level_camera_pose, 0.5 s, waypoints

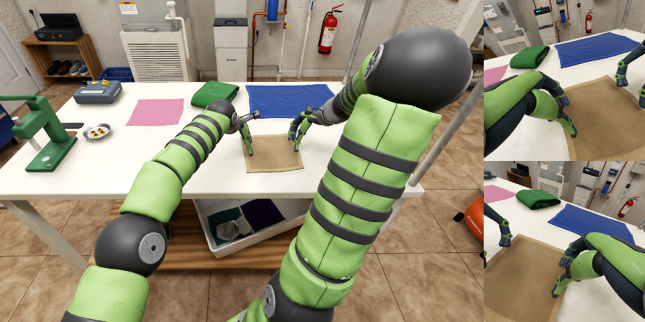R 188 554 679, -31 95 -4, -11 0 99, 45, tips 16 11 146, 23 71 144, 6 71 143. L 24 554 659, 34 94 4, 11 1 -99, 46, tips 15 -10 147, 23 -71 144, 6 -71 144. Camera 1235, 0 69 73, 100 0 0
R547638420469595496489500599045t500500500i500500500m500500500 L506638415534594504511501401046t500500500i500500500m500500500

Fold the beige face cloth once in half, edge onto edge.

R547645420469595496489500599045 L507645415534594504511501401047
